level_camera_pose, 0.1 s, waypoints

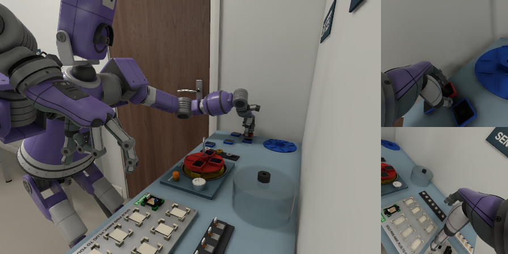R -159 159 307, 0 100 0, 99 1 -15, 96, tips 15 -12 123, 24 105 124, 6 106 125, -10 40 67. L 294 363 985, 0 100 0, -56 1 -83, 34, tips 15 -20 125, 24 -69 125, 7 -69 125, -10 -40 65. Base. Camera 1193, -1 31 95, 100 2 0
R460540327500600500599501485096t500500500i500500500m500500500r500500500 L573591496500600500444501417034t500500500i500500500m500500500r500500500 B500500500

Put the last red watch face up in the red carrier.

R460540327500600500599500485096i499500500 L569581492500600500429501430019t501484496i499506498m499508498r500500497
